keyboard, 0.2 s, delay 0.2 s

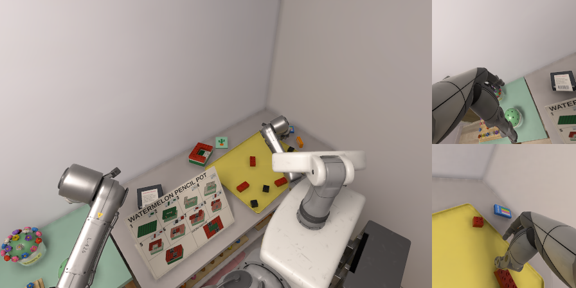R 361 1034 1137, 0 100 0, 55 0 84, 28, tips 14 20 134, 16 81 136, 7 47 80, -11 44 71. L -389 675 458, 0 100 0, 79 0 -62, 104, tips 9 10 133, 25 -112 135, 6 -113 135, -11 -113 131. Base. Camera 1913, -1 68 73, 100 1 0

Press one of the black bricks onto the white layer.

R> d28 f11 e1
